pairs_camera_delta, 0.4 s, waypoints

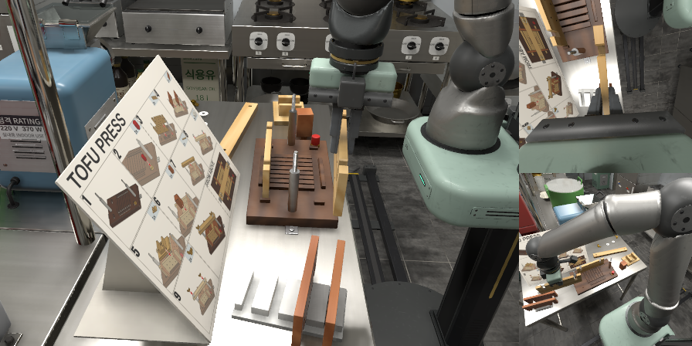R 123 -43 636, -2 84 54, 99 10 -12, 11. Camera 522, 1 -84 -55

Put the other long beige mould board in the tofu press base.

position x=+23 y=-34 z=+82 rotation rx=+0.3 ry=-1.8 rz=-1.5 grip=-11
